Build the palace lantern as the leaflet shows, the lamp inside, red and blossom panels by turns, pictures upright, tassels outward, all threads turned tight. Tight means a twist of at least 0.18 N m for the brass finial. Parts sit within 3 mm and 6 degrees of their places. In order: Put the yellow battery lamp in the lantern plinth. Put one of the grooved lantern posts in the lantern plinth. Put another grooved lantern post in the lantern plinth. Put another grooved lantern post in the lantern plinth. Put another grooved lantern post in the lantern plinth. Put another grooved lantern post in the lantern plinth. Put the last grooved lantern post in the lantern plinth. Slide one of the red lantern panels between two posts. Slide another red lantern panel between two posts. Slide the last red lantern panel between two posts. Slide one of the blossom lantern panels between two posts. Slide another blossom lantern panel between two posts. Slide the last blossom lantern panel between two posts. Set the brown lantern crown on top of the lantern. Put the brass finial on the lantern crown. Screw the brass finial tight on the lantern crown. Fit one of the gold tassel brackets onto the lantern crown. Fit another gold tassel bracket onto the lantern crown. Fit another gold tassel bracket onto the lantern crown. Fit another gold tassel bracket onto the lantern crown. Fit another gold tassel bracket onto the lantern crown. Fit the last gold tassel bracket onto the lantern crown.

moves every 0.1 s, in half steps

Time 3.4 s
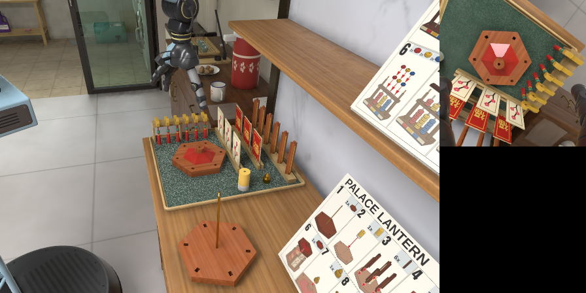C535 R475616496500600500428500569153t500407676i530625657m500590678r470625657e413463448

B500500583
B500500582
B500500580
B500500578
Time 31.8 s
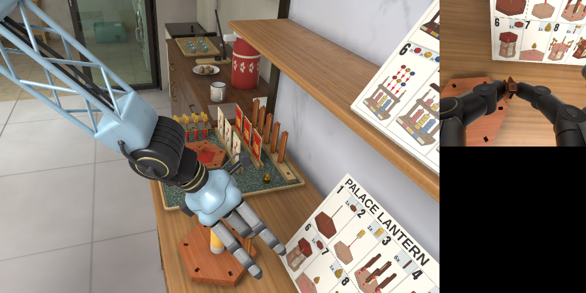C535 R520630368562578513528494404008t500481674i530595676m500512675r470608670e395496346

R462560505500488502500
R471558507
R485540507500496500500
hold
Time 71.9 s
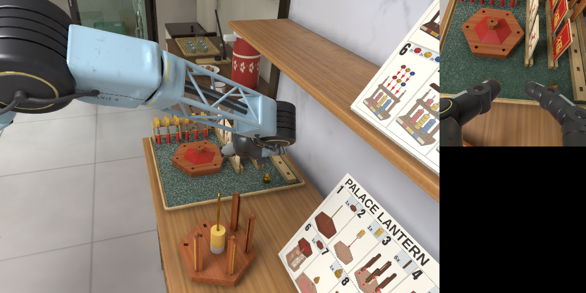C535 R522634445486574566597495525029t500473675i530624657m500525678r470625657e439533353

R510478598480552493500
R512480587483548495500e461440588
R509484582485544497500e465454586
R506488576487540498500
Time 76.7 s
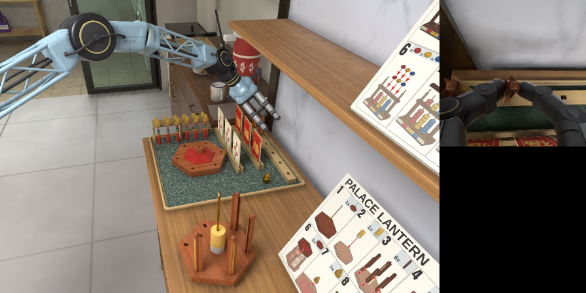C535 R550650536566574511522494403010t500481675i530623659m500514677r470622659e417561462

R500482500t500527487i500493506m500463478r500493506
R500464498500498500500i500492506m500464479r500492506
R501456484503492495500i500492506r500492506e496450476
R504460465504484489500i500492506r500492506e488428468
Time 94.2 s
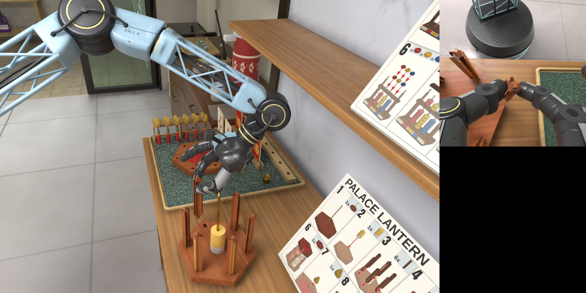C535 R494642413437577489473492596008t500483675i530594676m500514676r470595676e431547439

R527506481496480501500
R514510489
hold
hold
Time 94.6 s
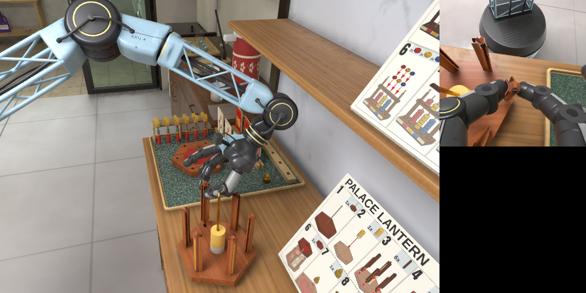C535 R498643411438576482465493593008t500483675i530594676m500514676r470595676e433550438

hold
R502504500500496498500
R502506498500492498500
R500508498
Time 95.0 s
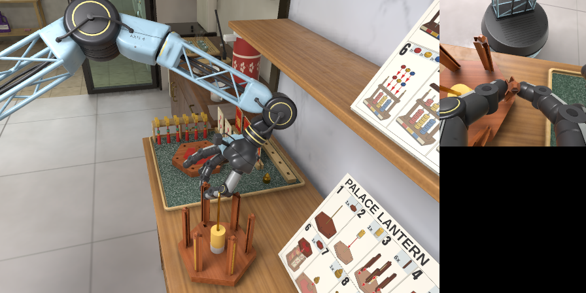C535 R498644410439577480463494593008t500483675i530594676m500514676r470595676e432550439

R500508498
R500508498
R500506500
R498506500e499508508
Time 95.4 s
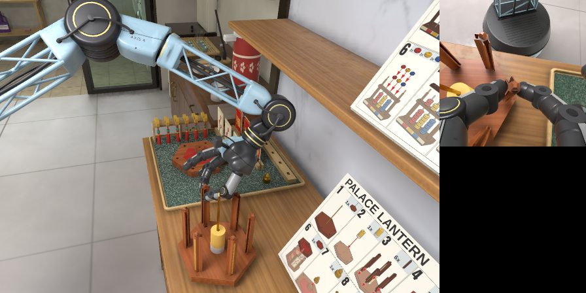C535 R498645410439577480462494592008t500483675i530594676m500514676r470595676e433551439

R500506500
R500510500
R500514500
R500518500
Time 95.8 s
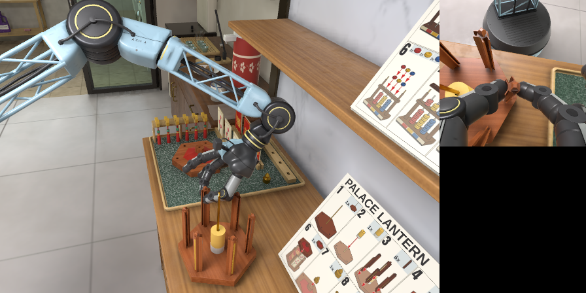C535 R498647410439577480462494592008t500483675i530594676m500514676r470595676e433552440

R500520500
R500514500
hold
hold
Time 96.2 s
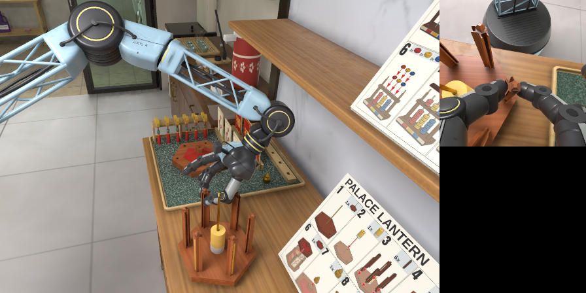C535 R498649410439577480462494592008t500483674i530594676m500514676r470595676e433553440

R500504500t500513495m500480491
R500502500t500499500m500499500
Rm500500501
R498502500m500501500
Rt500500499
R500496500t500499500m500500499
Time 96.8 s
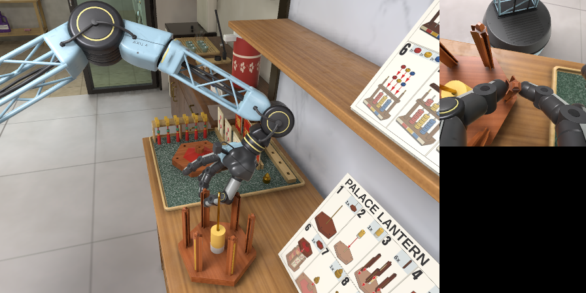C535 R498650410439577480462494592013t500481675i530594676m500517677r470595676e433553440

R500494500t500495500i500502499m500504499r500502499
R500492500502498498500t500491501i500515492m500508500r500514492
R498480498504498489500i500517491m500509501r500520489
R498466498510500478500t500496501i500516490m500505501r500518489
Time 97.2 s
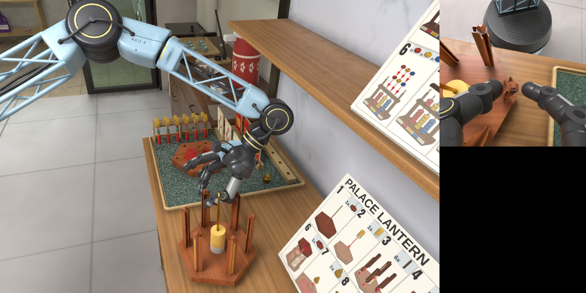C535 R498648410442579480461494592026t500474675i530606670m500523677r470607670e431550440

R496452499515500469500i500515489m500502501r500513491e441412501
R494446499517502462500i500513491r500511492e428398497
R488446510516510465500r500508494e424400494
R478450522513524471500i500505496e428414493
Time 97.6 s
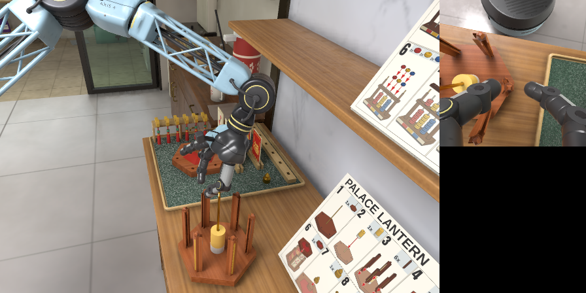C535 R497638411462592492462493592030t500473676i530622659m500525678r470623658e418530439

R469464542509544482500r500501499e437440501
R462480560505560493500r500502498e449462509
R468502571504572501500e470488516
R481522577507578507500r500503497e489506518
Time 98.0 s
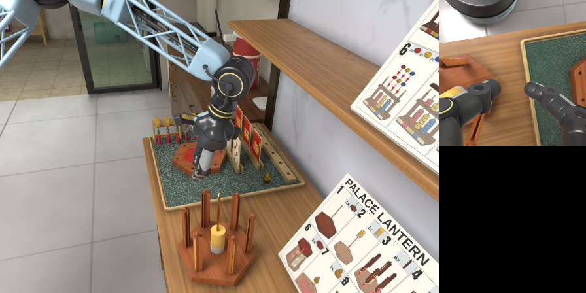C535 R490633423470595509501490600030t500473676i530624657m500525678r470622659e407522440

R504538577510576512500e517526515
R524546575513570518500e538540507
R552542574516566519500e555552498
R573532576518562519500e561554489
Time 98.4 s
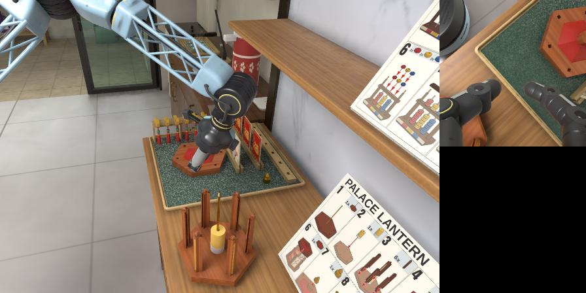C535 R494641439470590532552487585030t500473676i530624657m500525678r470622659e413529443

R591518575519556515500e564554482
R599512575521550514500e563554476
R605506572523548512500e560552473
R606502570522544510500e556550471
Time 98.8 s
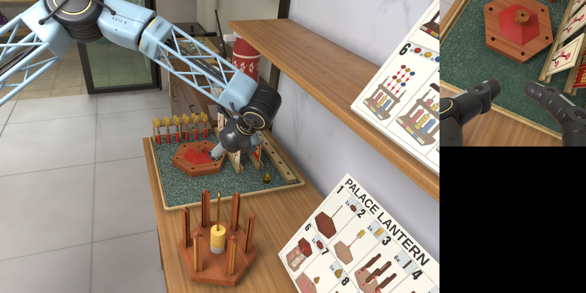C535 R514644456476582553581486558030t500473676i530624657m500525678r470622659e426541439

R605498574521542506500e547546477
R600496581521540504500e538542483
R588494592521536502500e525538493
R575494596516532499500e517532503
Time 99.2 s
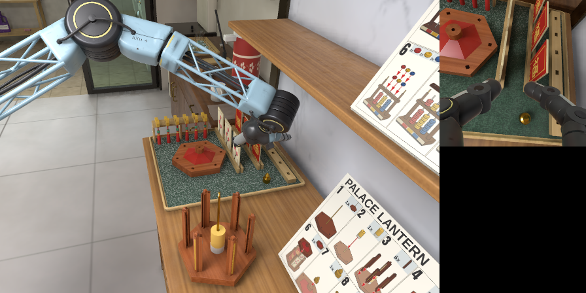C535 R534643473489573568594485531030t500473676i530624657m500525678r470622659e434551436

R551496592508522497500e501524518
R529500580501512494500e491520528
R514510556490506490500
R506520533484504489500
